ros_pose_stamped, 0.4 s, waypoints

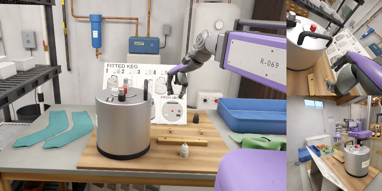R 593 261 228, 0 0 -100, 72 69 0, 35, tips 15 22 122, 23 73 123, 7 72 123, -9 32 79, -18 32 70. Base. Camera -218 324 490, 94 7 -32, 8 -100 3
pose: {position: {x: 0.5930, y: 0.2606, z: 0.2283}, orientation: {x: 0.392, y: 0.920, z: -0.001, w: 0.001}}
gripper: {position: 0.0350}
thumb: {thumb_x: 0.0149, thumb_y: 0.0225, thumb_z: 0.1215}
index: {index_x: 0.0233, index_y: 0.0725, index_z: 0.1228}
middle: {middle_x: 0.0065, middle_y: 0.0725, middle_z: 0.1230}
ring: {ring_x: -0.0089, ring_y: 0.0316, ring_z: 0.0790}
little: {little_x: -0.0179, little_y: 0.0321, little_z: 0.0703}
base: {forward: 0.0000, left: 0.0000, turn_left: 0.000}

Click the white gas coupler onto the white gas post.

pose: {position: {x: 0.5485, y: 0.2289, z: 0.1657}, orientation: {x: 0.160, y: 0.987, z: -0.004, w: 0.000}}
thumb: {thumb_x: 0.0150, thumb_y: 0.0225, thumb_z: 0.1215}
index: {index_x: 0.0234, index_y: 0.0735, index_z: 0.1231}
ring: {ring_x: -0.0091, ring_y: 0.0315, ring_z: 0.0773}
little: {little_x: -0.0176, little_y: 0.0324, little_z: 0.0712}
base: {forward: 0.0001, left: 0.0001, turn_left: 0.000}
